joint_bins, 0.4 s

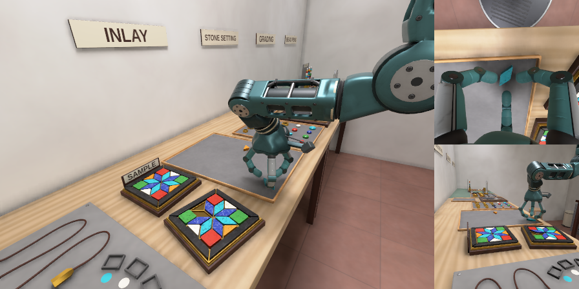R joints -23 -1 87 -34 -109 -60, 333 43 23, 0 0 -100, 21 98 0, 37, tips 0 -26 136, 23 13 137, -24 14 137. Torso joints 811. Base. Camera 12 416 352, 76 -50 -41, -57 -82 -5

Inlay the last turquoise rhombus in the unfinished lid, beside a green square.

128 130 117 130 136 134 36 128 132 128 123 126 128 133 125 128 128 128 128 128
